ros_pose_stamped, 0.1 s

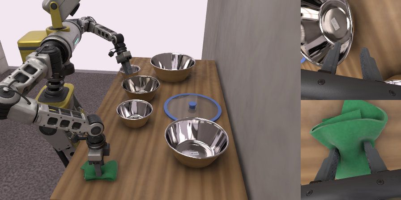R 232 -447 27, 0 0 -100, 4 100 0, 47. L 336 230 113, 28 -41 -87, -49 71 -50, 35. Base. Camera 392 -1164 767, 4 85 -52, 100 -6 0
right_pose: {position: {x: 0.2324, y: -0.4474, z: 0.0270}, orientation: {x: -0.020, y: -1.000, z: -0.001, w: 0.002}}
right_gripper: {position: 0.0465}
left_pose: {position: {x: 0.3365, y: 0.2303, z: 0.1133}, orientation: {x: -0.288, y: 0.922, z: -0.247, w: 0.075}}
left_gripper: {position: 0.0352}
base: {forward: 0.0000, left: 0.0000, turn_left: 0.000}

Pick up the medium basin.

right_pose: {position: {x: 0.2324, y: -0.4484, z: 0.0249}, orientation: {x: -0.021, y: -1.000, z: 0.000, w: 0.002}}
right_gripper: {position: 0.0365}
left_pose: {position: {x: 0.3449, y: 0.2179, z: 0.0883}, orientation: {x: -0.288, y: 0.922, z: -0.247, w: 0.075}}
base: {forward: -0.0001, left: 0.0000, turn_left: 0.000}
